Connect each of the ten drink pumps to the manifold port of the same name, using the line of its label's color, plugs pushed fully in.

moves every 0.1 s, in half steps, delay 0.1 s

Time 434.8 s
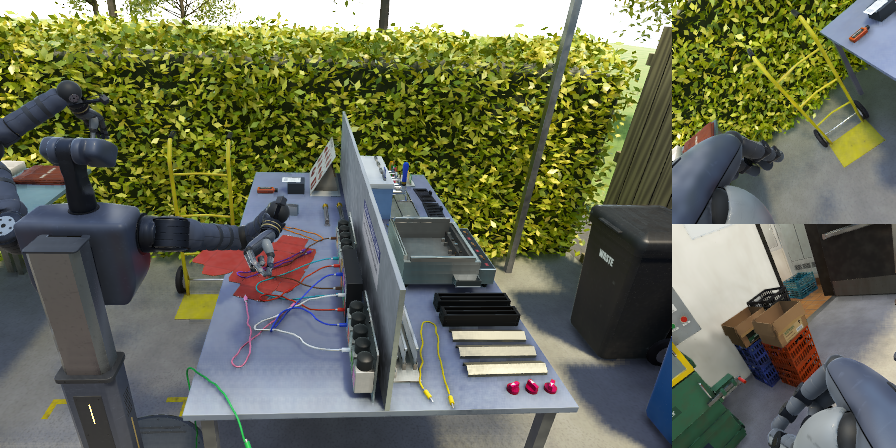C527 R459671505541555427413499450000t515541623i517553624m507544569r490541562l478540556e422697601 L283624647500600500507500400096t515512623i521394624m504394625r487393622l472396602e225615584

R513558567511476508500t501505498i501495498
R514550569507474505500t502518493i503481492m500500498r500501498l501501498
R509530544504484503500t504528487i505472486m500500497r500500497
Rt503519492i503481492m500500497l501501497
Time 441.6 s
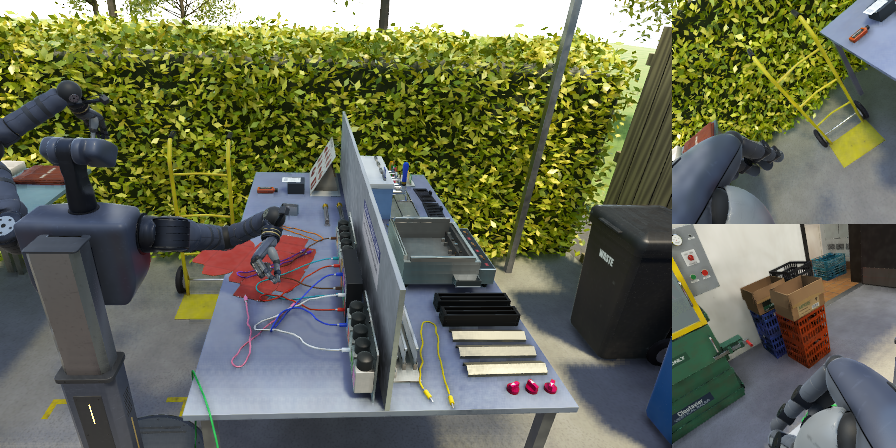C527 R462686521550564442425499434000t514541623i517552625m507544568r490541560l478541555e404701607 L283624647500600500507500400096t515512623i521394624m504394625r487393622l472396602e225616584

hold
hold
hold
hold
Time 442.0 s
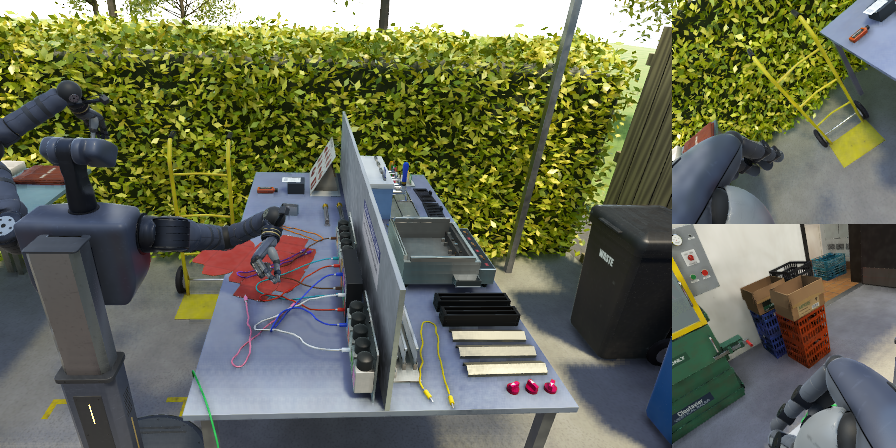C527 R462686521550564442425499434000t514541623i517552625m507544568r490541560l478541555e404701607 L283624647500600500507500400096t515512623i521394624m504394625r487393622l472396602e225616584

hold
hold
hold
hold
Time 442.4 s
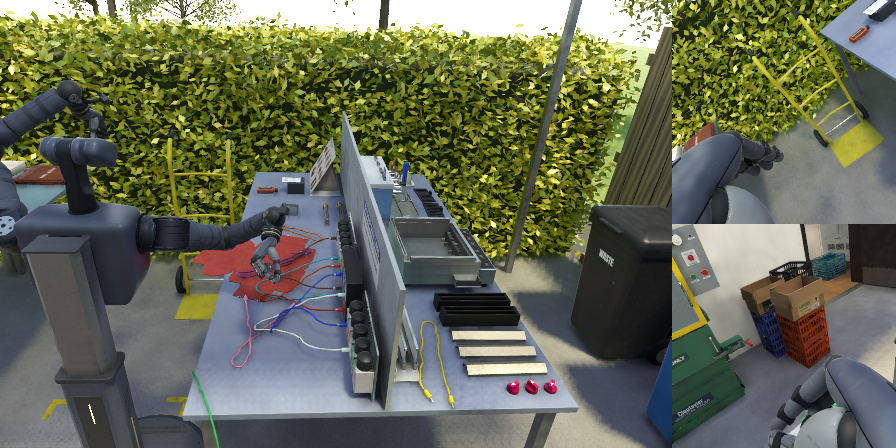C527 R462686521550564442425499434000t514541623i517552625m507544568r490541560l478541555e404701607 L283624647500600500507500400096t515512623i521394624m504394625r487393622l472396602e225616584

hold
hold
hold
hold
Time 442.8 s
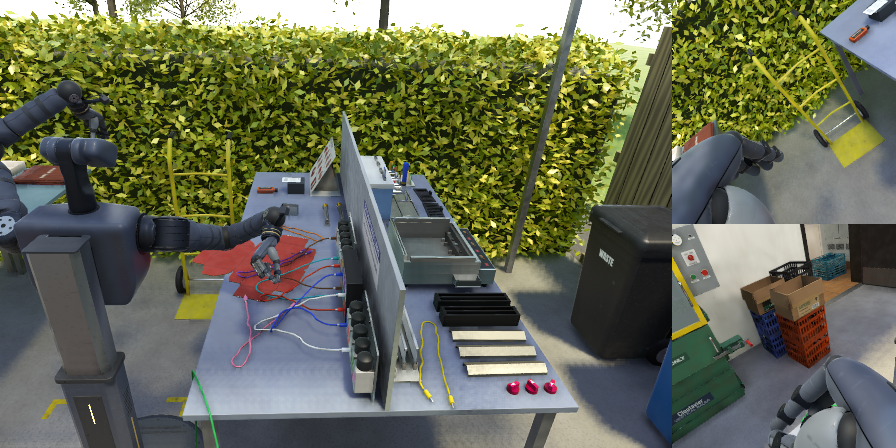C527 R462686521550564442425499434000t514541623i517552625m507544568r490541560l478541555e404701607 L283624647500600500507500400096t515512623i521394624m504394625r487393622l472396602e225616584

hold
hold
hold
hold
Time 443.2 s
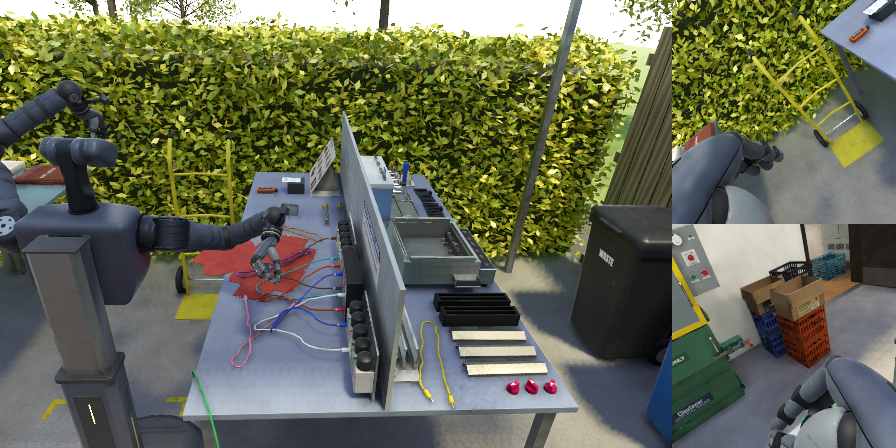C527 R462686521550564442425499434000t514541623i517552625m507544568r490541560l478541555e404701607 L283624647500600500507500400096t515512623i521394624m504394625r487393622l472396602e225616584

hold
hold
hold
hold
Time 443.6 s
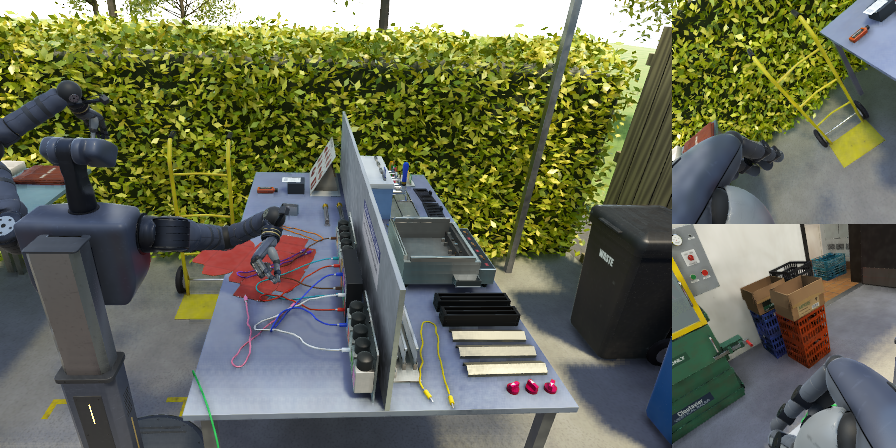C527 R462686521550564442425499434000t514541623i517552625m507544568r490541560l478541555e404701607 L283624647500600500507500400096t515512623i521394624m504394625r487393622l472396602e225616584

hold
Rt501499501i500503501m500499503
Rt501487503i500520504m499499517r500500501
Rt499467503i502534503m498513542r500500502l501499501
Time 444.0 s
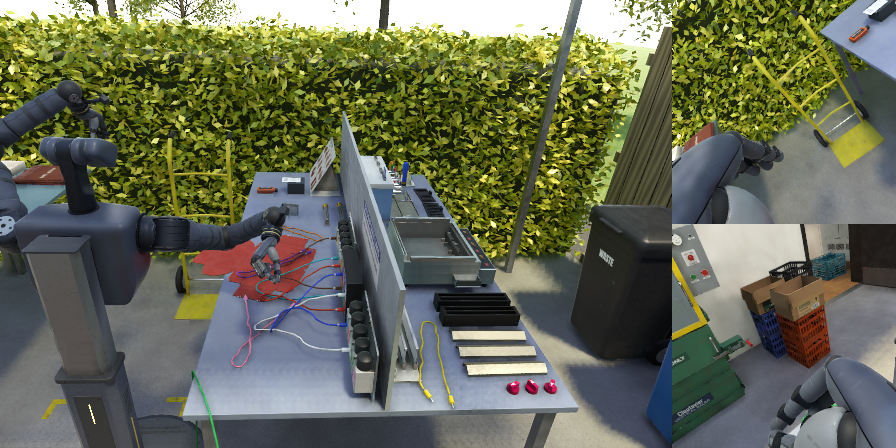C527 R462686521550564442425499434000t514541624i517553626m507544568r490541560l478541555e404701607 L283624647500600500507500400096t515512623i521394624m504394625r487393622l472396602e225616584

Rt501459501i504543499m499545553r500500503l500500502
Rt501459497i505531497m500557540r500501503l500500503
Rt501473496i505517497m501545516r500500502
Rt500487497i503510497m501521501r500500502
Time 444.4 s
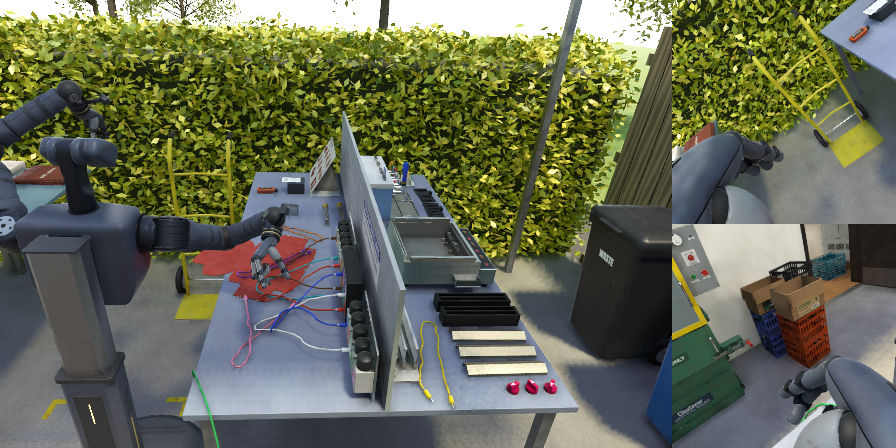C527 R462686521550564442425499434071t515501626i521596627m505579624r490541563l478540557e404701607 L283624647500600500507500400096t515512623i521394624m504394625r487393622l472396602e225616584

Rm501512499l500500501
hold
Rt500501500i501500500m500498500r500499501l501499502
R492512488504504503500t500509501i500491500m500489500l501499501
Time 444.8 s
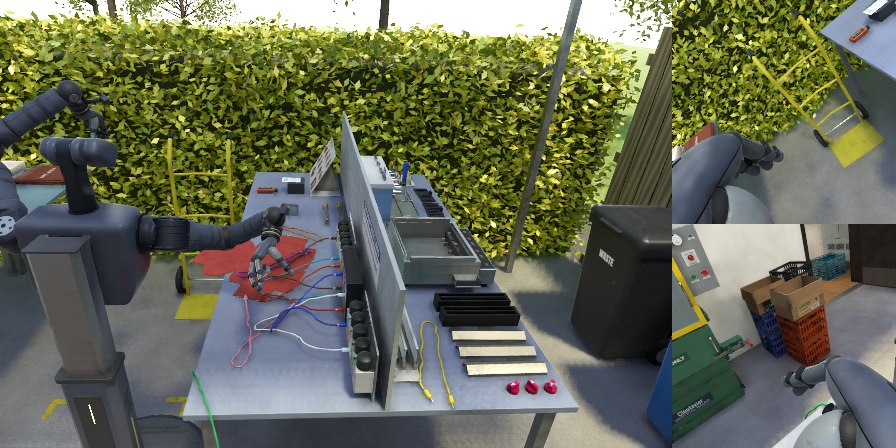C527 R462686521550564442425499434096t515488623i523603625m506604626r490541565l478540558e404701607 L283624647500600500507500400096t515512623i521394624m504394625r487393622l472396602e225616584

R480530474509512506500t500513501i500490500
R470546460513518508500t500515501i500491500m500488500
R464558451515522509500t500513500i500491499m500488500
R460564448517524509500t500512500i500489500m500488500
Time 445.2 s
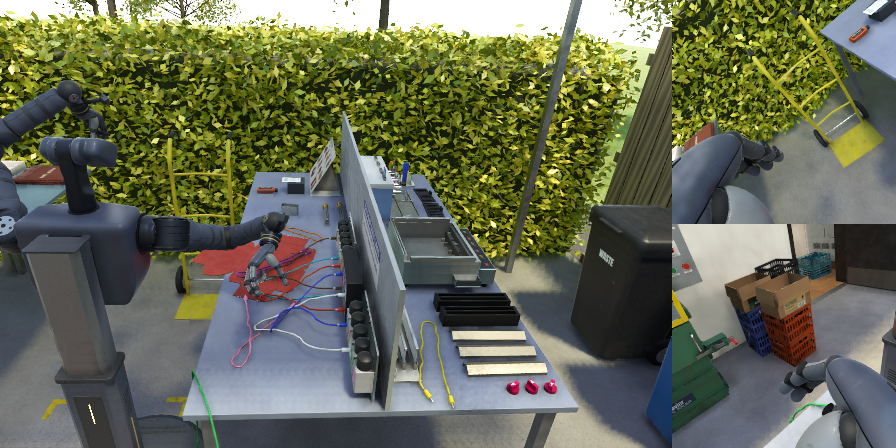C527 R459691518545568442421500439080t515498624i523593626m506594625r490540566l479539559e407701607 L283624647500600500507500400096t515512623i521394624m504394625r487393622l472396602e225616584

R460564448518524511500t500513500i500490500m500488500
R461562446522522512500t500512500i500488500m500488500
R461560444524518512500t500510500i500488500m500488500
R459562446526516513500t500509500i500488500m500488500
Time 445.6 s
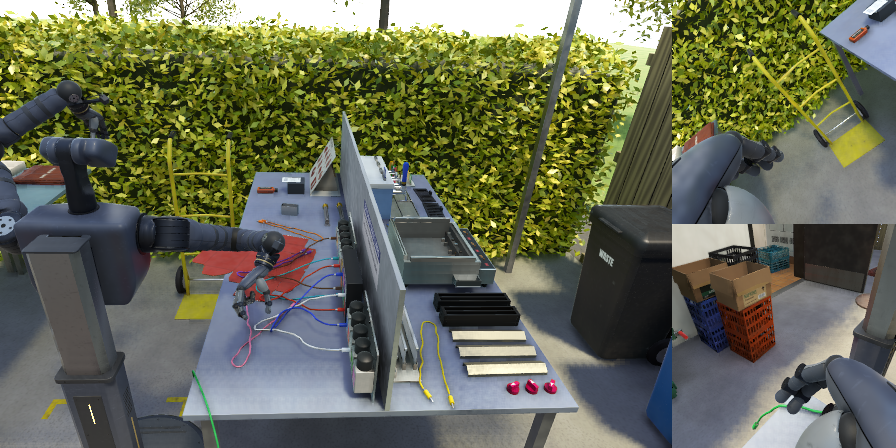C527 R449707504527580446410500456048t515516624i523580626m506577626r490540566l479539559e416700603 L283624647500600500507500400096t515512623i521394624m504394625r487393622l472396602e225616584

R456564448525514510500t500509500m500494500
R452566459519516507500t500504500i500494500m500496500
R446566474511522504500t500503500i500496500
R444568484506522501500i500498499m500498499
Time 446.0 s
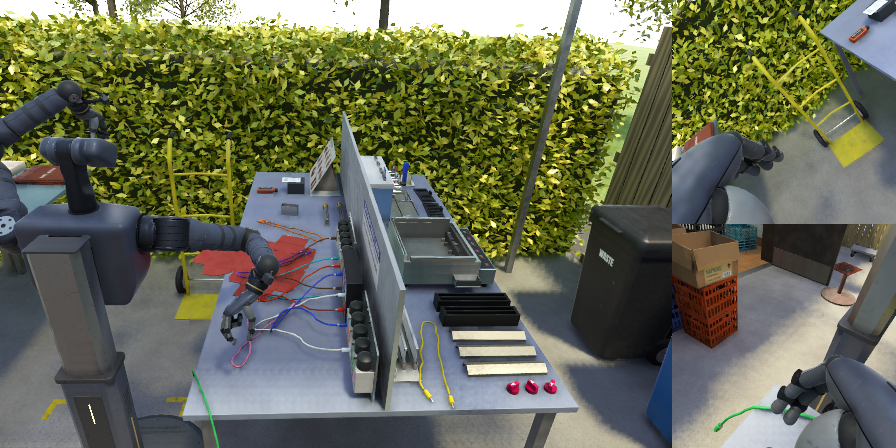C527 R439722494515590459406500467027t515525625i523568626m506567626r490540566l479539559e429696597 L283624647500600500507500400096t515512623i521394624m504394625r487393622l472396602e225616584

R441570488502518500500t500507498i500496499m500496498r500500499l500500499
R439570489t500501500i500499500m500499500r500500501l500499500
R439570487502498502500t500505499i500497500m500498500r500500499l500500499
R439570487506488503500t501508498i500496499m500497499r500500497l500500498
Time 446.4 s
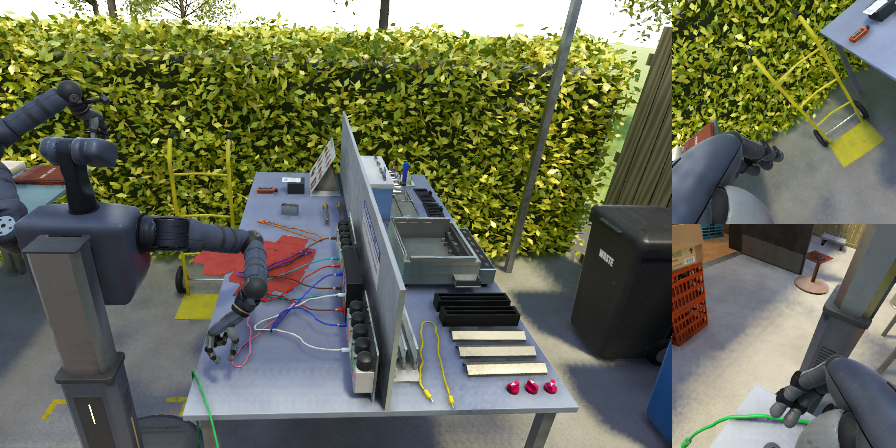C527 R426738490509591460402500479019t515529624i523564625m506564624r490540565l479539559e430699595 L283624647500600500507500400096t515512623i521394624m504394625r487393622l472396602e225616584

R442566486510478504500t500499500i500501500m500501500r499500500l500500501
R453554488511476504500r500500501l500500501e427582487
R465540492511480504500e365628472
R475524494508486503500t500498501e384600470
